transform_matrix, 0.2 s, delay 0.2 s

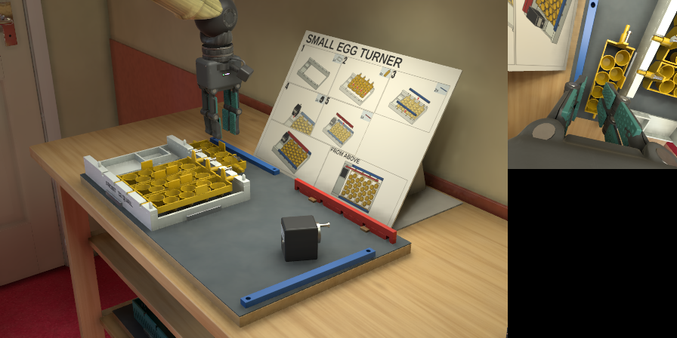R 907 -353 93, 0 -1 -100, -94 34 0, 30. Camera -108 -1208 573, 73 56 -40, 60 -80 -2
matrix: -0.337 -0.942 0.001 0.907 -0.942 0.336 -0.010 -0.353 0.009 -0.004 -1.000 0.093; gripper: 0.030

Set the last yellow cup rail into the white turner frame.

matrix: -0.328 -0.945 0.001 0.905 -0.945 0.328 -0.010 -0.350 0.009 -0.004 -1.000 0.080; gripper: 0.013
